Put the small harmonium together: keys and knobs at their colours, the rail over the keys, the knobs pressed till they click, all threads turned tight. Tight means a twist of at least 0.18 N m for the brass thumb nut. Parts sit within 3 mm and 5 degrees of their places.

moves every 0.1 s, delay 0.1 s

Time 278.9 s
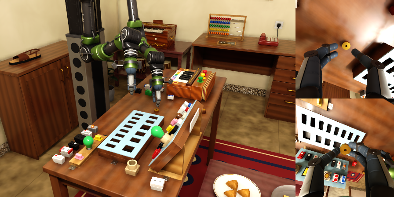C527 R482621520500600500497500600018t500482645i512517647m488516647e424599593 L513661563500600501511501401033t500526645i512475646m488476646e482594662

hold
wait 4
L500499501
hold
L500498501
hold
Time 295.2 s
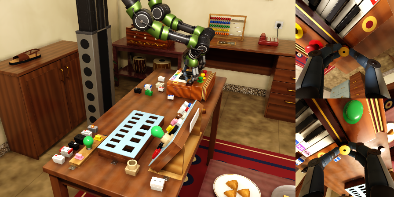C527 R562646606500600499558499419018t500481645i512516646m488514646e492560603 L586646660500600499481501598017t500517645i512484646m488483646e520563688

R499500501501568499500t500514495i500489496 L501501501501568499500
R499500501500568499500 L501501501501567499500
R499500501500568499500 L501501501501567499500
R499500500500567498500 L500501500500568499500
R499500500500567498500 L500501500500568499500
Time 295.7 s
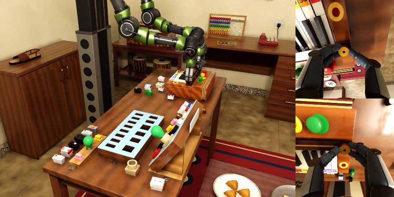C527 R562646606499600499463499407018t500481645i512516646m488514646e473569605 L586646660499600500573501568017t500517645i512484646m488483646e505571696

R499500500500565498500 L500501500500565498500
R499500500500562498500 L500501500499561498500
R500500500500553498500 L500500500499553498500
R500500500500534498500 L500500500499534498500
hold
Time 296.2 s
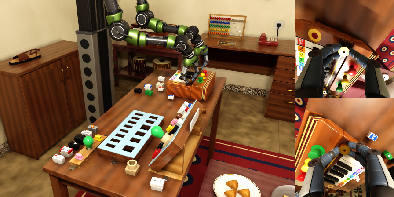C527 R562646606499600500403499476018t500481645i512516646m488514646e461573609 L587646660499600500598501481017t500517645i512484646m488483646e496574705

L500500500500506499500
L500500500500502500500
hold
Rt500513496i500490497m500493498 Li500508497m500509497
R499499500500498500500t500506498i500495499m500497499 L499500500500498500500t500495499i500503499m500504499
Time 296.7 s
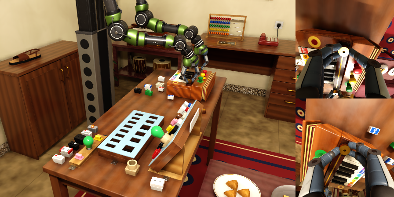C527 R562646606500600500401500489018t500481645i512516646m488515646e460574609 L587646660500600500594500467017t500517645i512484646m488483646e495574705

R499498500500495500500t500499500i500501500m500501500 L497499501500495500500t500501500i500499500m500499500
R499498500500482500500t500498500i500501500m500502500 L496499501500481500500t500502500i500499500m500499500
R499498499500465500500t500497500i500503500m500503500 L496500501500465500500t500503500i500497500m500498500
R499499499500450500500t500496500i500503500m500504500 L497500501500450500500t500503500i500496500m500496500
R499499500500440500500t500495500i500505500m500507500 L499499500500440500500t500505499i500494500m500495500
